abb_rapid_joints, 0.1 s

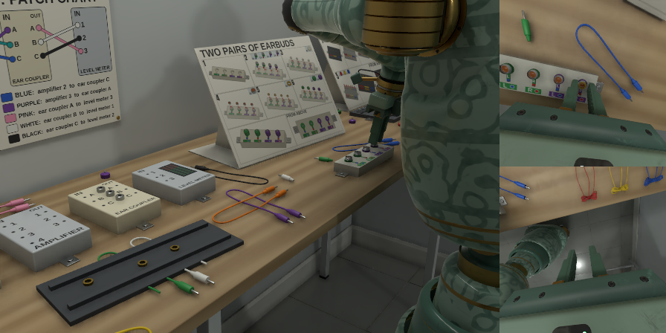R joints 127 100 -106 134 138 -125 63, 308 -415 193, 1 1 -100, 26 -97 -1, 25. L joints 100 -12 -112 91 106 -87 147, 385 -108 46, 18 4 -98, 26 -97 0, 19. Torso joints 286. Base. Camera -366 832 405, 76 -55 -35, -59 -81 0
T_ROB_R: MoveAbsJ [126.6,100.4,-106.1,134.0,138.0,-124.6,63.3], vmax, fine, tool0;
T_ROB_R: g_MoveTo 24.6;
T_ROB_L: MoveAbsJ [100.4,-12.3,-112.0,91.0,105.8,-86.7,146.7], vmax, fine, tool0;
T_ROB_L: g_MoveTo 18.6;
Set_torso [286.4];
Set_base [0.0,0.0,0.0];

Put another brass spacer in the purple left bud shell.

T_ROB_R: MoveAbsJ [126.6,100.5,-106.1,134.0,138.0,-124.6,63.4], vmax, fine, tool0;
T_ROB_L: MoveAbsJ [102.2,-11.6,-111.1,92.3,107.4,-87.3,146.9], vmax, fine, tool0;
T_ROB_L: g_MoveTo 21.6;
Set_base [0.0,0.1,0.0];
